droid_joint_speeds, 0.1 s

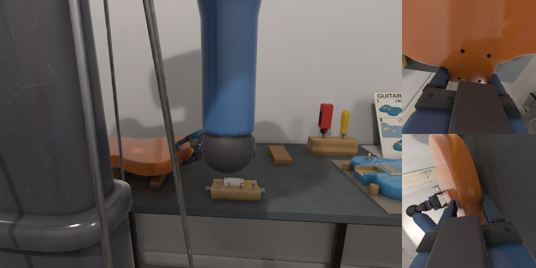R joints 0 -11 99 59 -73 8, 423 -34 91, 28 82 -50, -17 -47 -87, 61. L joints 18 2 104 -1 -106 -108, 424 331 80, -1 1 -100, -100 -1 1, 77. Torso joints 800. Base. Camera -362 -227 391, 95 14 -27, 14 -99 -2

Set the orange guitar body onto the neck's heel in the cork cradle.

[0.29, 0.37, -0.23, 0.04, -0.27, -0.02, 0.38, -0.34, 0.34, -0.27, 0.00, -0.06, 0.34, 0.28, 0.000, 0.000, 0.000, 0.00]
